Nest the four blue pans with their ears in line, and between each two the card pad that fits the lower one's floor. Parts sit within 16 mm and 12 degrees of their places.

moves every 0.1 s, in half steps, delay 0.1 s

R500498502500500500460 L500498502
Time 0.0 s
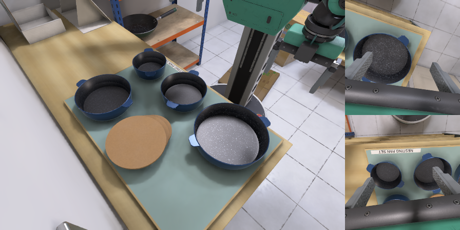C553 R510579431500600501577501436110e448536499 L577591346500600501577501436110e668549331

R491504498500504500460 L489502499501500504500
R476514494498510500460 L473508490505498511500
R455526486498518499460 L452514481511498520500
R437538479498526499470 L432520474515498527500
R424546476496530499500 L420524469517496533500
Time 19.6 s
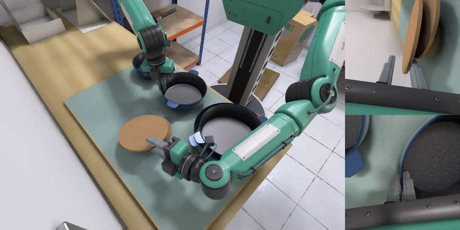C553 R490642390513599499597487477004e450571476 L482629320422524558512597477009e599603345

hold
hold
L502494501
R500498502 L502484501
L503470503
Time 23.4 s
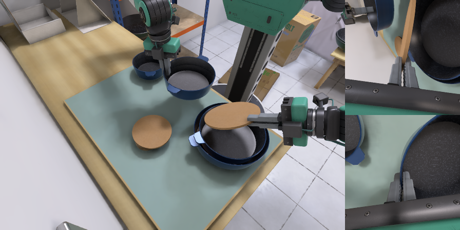C553 R494620388511599497593488464004e450560475 L552613327421548539529584454005e682589340

L499548502e494514501
L500532502500498498500
L501518504500500498540
L501508504500500500540
L500502502500500500540
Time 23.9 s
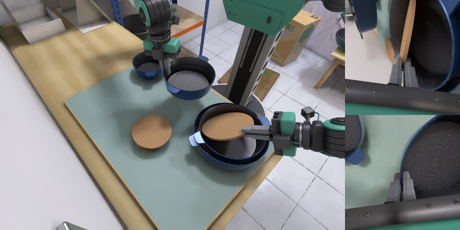C553 R494620388511599497593488464004e450560475 L552624327421548538530584454022e682592340

L500498502500500500536
hold
hold
L501498504498502499500
L500508506491506490500
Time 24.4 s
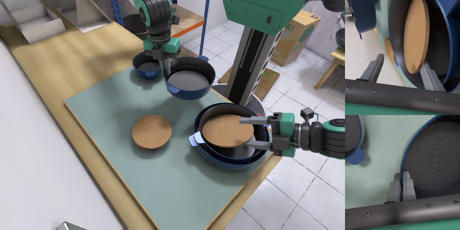C553 R494620388511599497593488464004e450560475 L552624327421548538530584454069e681592340

L498520507485512481500
L497522505483514475500
L500518502483514473500
L500516502483514473500
L500518502485514473500
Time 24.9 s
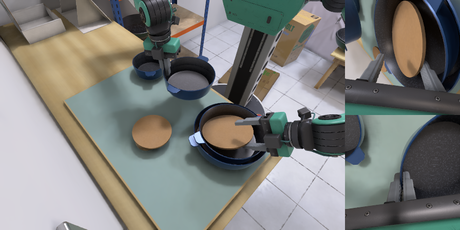C553 R494620388511599497593488464004e450560475 L552629327437568538539570440069e673589336

L500518502484512471500
L502518500484512471500
L502518500484510471500
L500518502484510471500
L500518502486510470500
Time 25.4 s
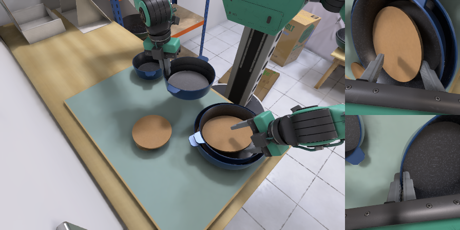C553 R494620388511599497593488464004e450560475 L552635327463587533548548427069e661586332

L502518501486508470500e447484486
L502518501483504475500
L502514500483502480500
L504492499489502488500
L505466495
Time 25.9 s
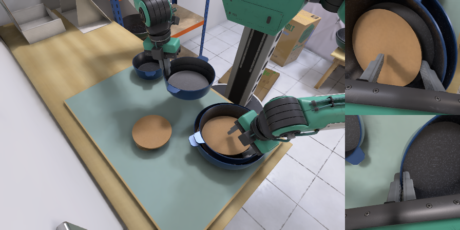C553 R494620388511599497593488464004e450560475 L552640326486597521552525419069e652583329

L510438489
L509422485502500501500
L487430483510498508500
L465448482518496514500
L452466483525496518500
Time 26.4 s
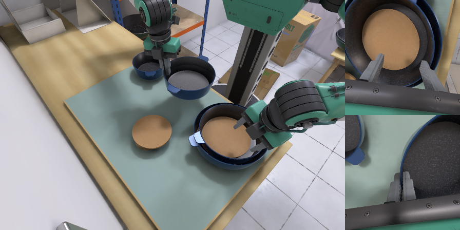C553 R494619388511599497593488464004e450560475 L551623322482595526552531420069e650578328

R504496499 L447476485526494520540
R518496489499508496500 L447480485526494520540e459514500
R535494475500516498500 L449480484526494520540e457512501
R555494457500524498500 L449480484526494520500
R574494442500530498500 L449480484526496520500
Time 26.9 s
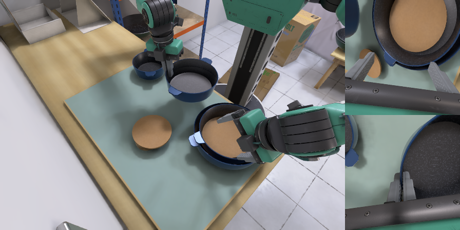C553 R499619383511599496589488456004e453560467 L536617317464581547547559435110e640582329

R579496437500534498500 L451480484523496519500
R579496437497534497500 L453480485521494519500
R580494439497534497500 L463482491516494515500
R580494439500534498500e558492419 L476488496511496510500
R580494439498534499500 L489494499505500505500
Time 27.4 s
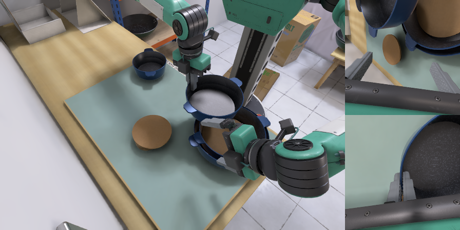C553 R521619365509599493570489429004e466558445 L524613312450563559539577450110e630586330

R574494442497532497500
R555494457497524497500
R534494473498516499500
R516494488
hold
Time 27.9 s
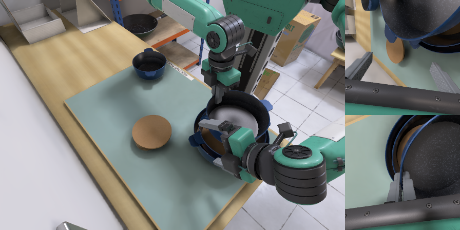C553 R536619353507599491551489415004e477558433 L523613312449562560538579451110e629586330

R500496502496500499500
hold
L501496504
R499498504
R499510504
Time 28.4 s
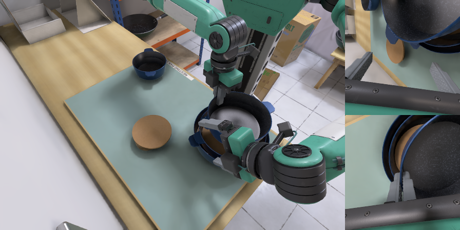C553 R536620353507599490551488415004e477558433 L523613312449562560538579451110e629586330

R497524503496500499500
R499542502
R499556502
R500552502
R500540502
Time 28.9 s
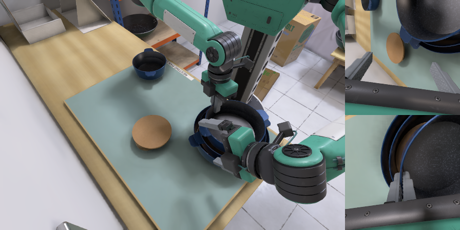C553 R536632353507599490551488415004e477565433 L523613312449562560538579451110e629586330

R500524502
R501516504500500498510
R501508504500500498506
hold
hold
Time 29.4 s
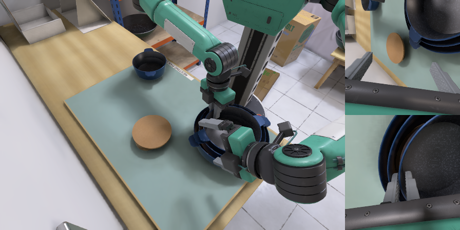C553 R536637353507599490551487415010e477568433 L524613312449562560538579451110e629586330

R499494502
R497478505
R496456509
R494436516500502500500
R488428526500506500500
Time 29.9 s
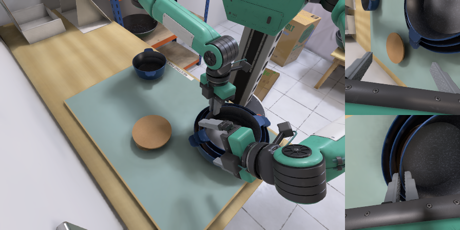C553 R535629354507599489551487415010e475563435 L523613312449562560538579451110e629586330

R471448550500518500500
R459478574500530500526
R453494586500536500500
R453500586500536500500
R455500585500536500500
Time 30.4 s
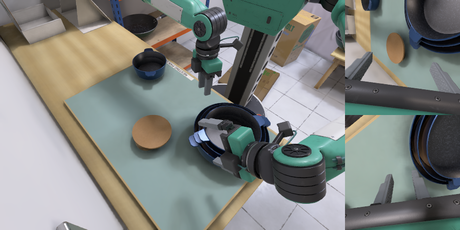C553 R524622373504599487526486404036e462558451 L523613312449562560538579451110e629586330

R455500585502536500500 L499498504
R453500586502536500500e461492574 L484500510505498503500
R453502586502536500500e464492577 L463502516511496510500
R452502586502536500500 L438506524518496514500
R452502586500536502500 L419508533523496519500
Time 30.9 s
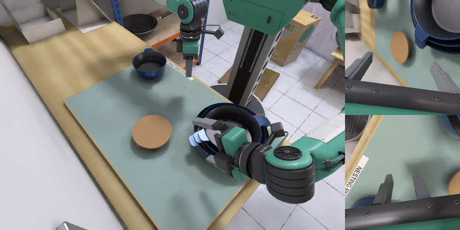C553 R511622396500599487491487401036e451557473 L515614315445553564534585459110e623590332

R453500586500536502500 L414512536526494520500e429532528
R455500585502536500500 L420520534525494518500e425530531
R455500585502536500500 L437538530518496514500e434530533
R453500586500536500500 L457554525511498510500
R455500585500536500500 L477548516
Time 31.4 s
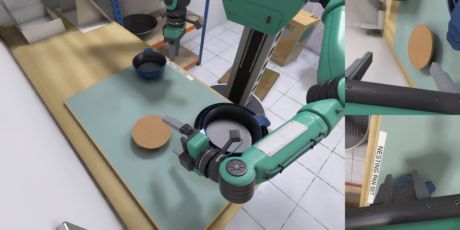C553 R498623420495599488458487410036e445557500 L496623323436532570521595477110e606599340

R457502585502536500500 L492534510
R455504583502536501500e503504602 L501518504
R459510576500532502500e510504590
R473522548500520500500
R488530519502508500500
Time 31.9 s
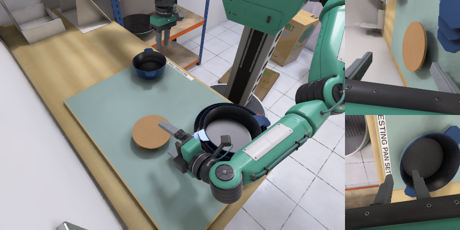C553 R487626440492599490434487426036e446559525 L495628324436531570521595477110e604600342

R497520503
hold
R502498500
hold
hold
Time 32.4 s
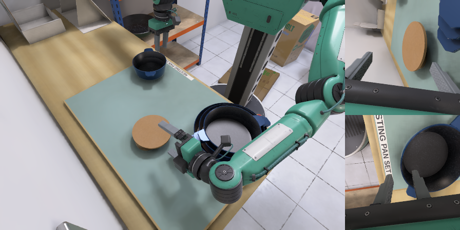C553 R487629440492599491433488427036e446560526 L495628324436531570521595477110e604600342

hold
hold
R504496499 L504498501
hold
R502498500
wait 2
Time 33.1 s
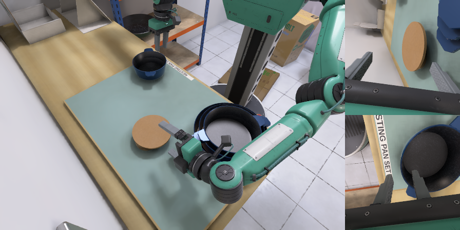C553 R487628440492599491433488427036e446560525 L495628324436531570521595477110e604600342

R502516501499502502500 L495502512
R502534500 L484506520
R500546498 L478508528
R497550497 L476508529500498500500
R500540498 L482506525
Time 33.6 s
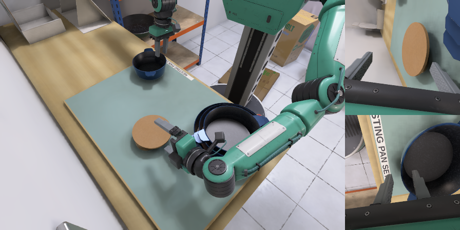C553 R486638440491599491432487427036e446565524 L490630329435531569522595477110e602602344

R500522498 L490502517
R500508500
L502500501
hold
R504498499500500500464 L502498501500500500460
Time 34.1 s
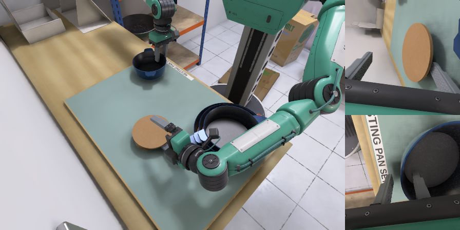C553 R486641439491599490433487427036e446566523 L488631331435531569521595477110e601603345

L502498501500500500460
R502498501 L504498501500500500460
L504498501500500500460
L502496501500500500460
L502496501500500500463
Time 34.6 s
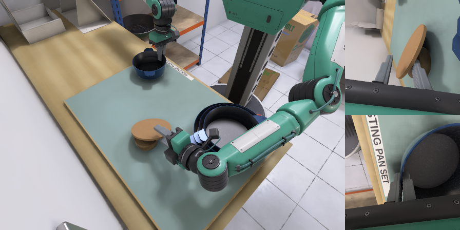C553 R486641439491599491433487427004e446566523 L488631331435531569522595477017e601603345

hold
hold
R502496501 L502496501
R502484501 L502484501
R502466500 L502466501
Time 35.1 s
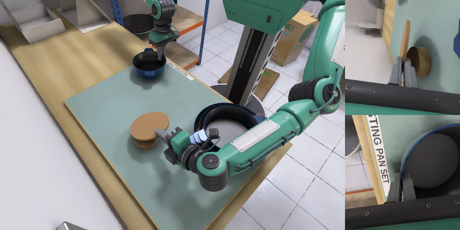C553 R486641439491599491432487427004e446566523 L488630331435531569522595477005e601603344

R502438500e499472502 L507438502
R503412497 L515418502
R513402486498506500500 L542418502495500497500e554474468
R526408471500512500500 L572436500492498494500e585476460
R544442446500518502500 L595460499491496490500
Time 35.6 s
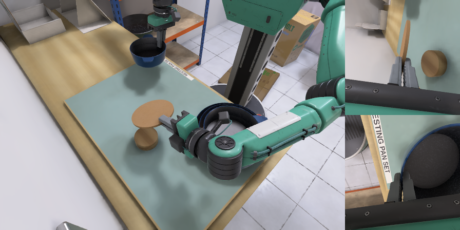C553 R488619436491599491429488431004e445557520 L496612331435536567525593474005e615597336

R559474423499526502500e497476371 L607476500489496488500
R567494415498530500500e506480358 L612486501489498488500
R567496415498530500500 L612486501489498488500
R566496418498528500500 L610486501488496486500
R566496418498530500500 L610484503488496486500
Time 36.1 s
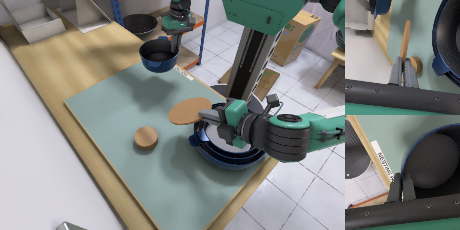C553 R505616414488599495413487452004e448552484 L525607331437550560536587466005e646592331

R566496418498530500500 L610486503488498486500e596466503
R561496423499528502500 L601486501489498488500
R547498441497522503500 L579488501492498492500
R532498461496514501500 L552492503494500493500
R513498484 L524496504
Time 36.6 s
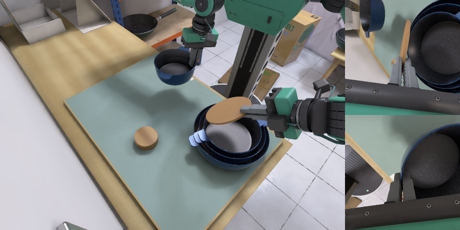C553 R520616395487599497404486474004e458552458 L549604331441561553545579459005e668585333

hold
L499498504
R500496502
R500496502500500502500
hold
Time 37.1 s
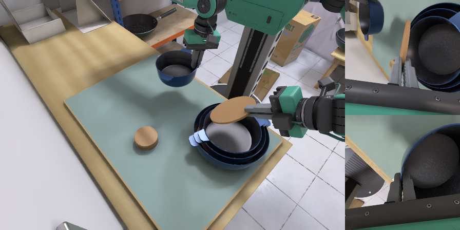C553 R520617394487599497404487474004e458553458 L550604331442561553545579459005e668585333

hold
L497496505
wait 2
L500498502
hold
L500504502498496500500
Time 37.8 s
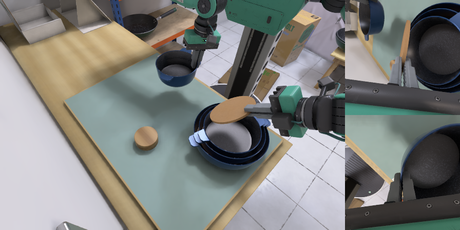C553 R520617394487599497404486474004e458553458 L550604331442561553545579459005e668585333

L499514502495492503500
L500536502493492504500
L500560502495494503500
L500570502
L500562502e499518504
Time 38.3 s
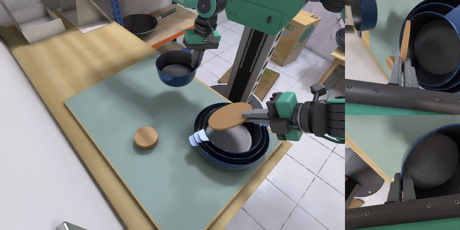C553 R520617394487599497404486474004e458553458 L550614331437562548546579458005e672589336

L499544504
L499526504
L500514502500500500540
L500504502500500500540
R500496502 L500498502500500500540
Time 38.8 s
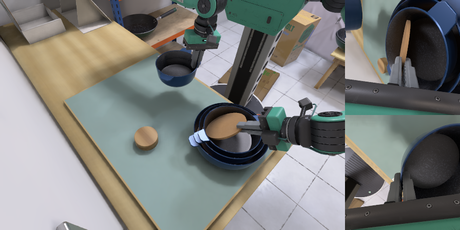C553 R520617394487599497404486474004e458553458 L550624331437562548546579459015e672591336

L501498504500500500540
L501498504498500500523
hold
L499496502500500500500
hold
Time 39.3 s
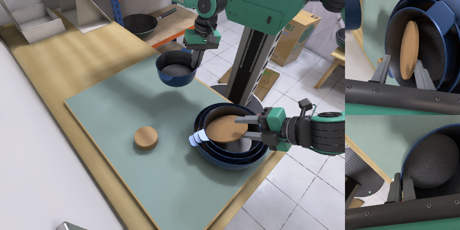C553 R520616394487599497404486474004e458553458 L550624331437562547545579458046e672591336

hold
hold
R500496500499496502500 L499506504494500493500
R501498496499490502500 L499520504485502483500
R503498487500480500500 L499526504482502476500
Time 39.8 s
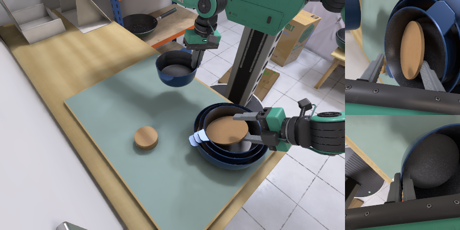C553 R520616394486599496405486472004e458553457 L550625331440565546548575456068e670590335

R505498480500472500500 L500524502479502472500
R506496476499468502500 L502522500479502472500
R506496476499464502500 L502522501479502472500
R506496476500464500500e507498488 L502522501479502472500
R506496476500466500500e507498488 L502520500479502472500
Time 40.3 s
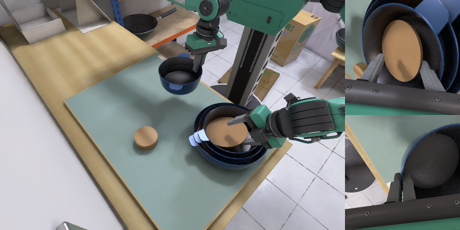C553 R521617387488599493417486445004e460553454 L550633331461586532564551442068e662586332

R506496476499466502500e507500488 L502522500479502472500
R506498476499466502500e507502488 L502522501479500472500
R506496476498464500500e506504490 L504504499483500480500
R506496476498464500500e506504490 L507474496
R507496478499466502500e507504488 L513442493
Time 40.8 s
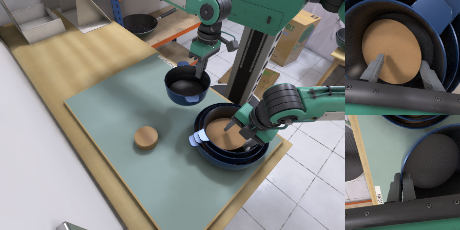C553 R523617380492599490441487420004e462553450 L551637330482597516572524435068e654583330

R509496477499466502500e507504488 L519414487500500500500
R509498477498464500500e511506485 L531408476
R506498476500464500500e509504487 L546416462
R506496476500466500500 L556424451
R506494476498466500500 L561428448e534466504
